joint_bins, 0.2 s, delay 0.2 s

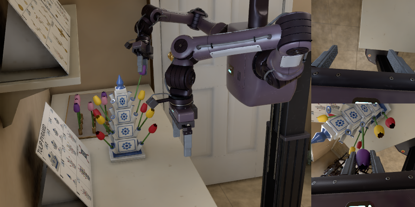R joints 138 82 -121 111 -71 37 -10, 452 -273 330, 18 61 -78, -58 -57 -58, 29. L joints -25 130 29 109 -74 33 133, 445 334 298, 0 0 -100, 0 -100 0, 110. Torso joints 769. Base. Camera 703 1285 852, -17 -90 -40, -98 21 -5

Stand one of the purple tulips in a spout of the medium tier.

119 125 126 128 140 123 131 61 128 128 128 128 128 128 128 255 128 128 128 128
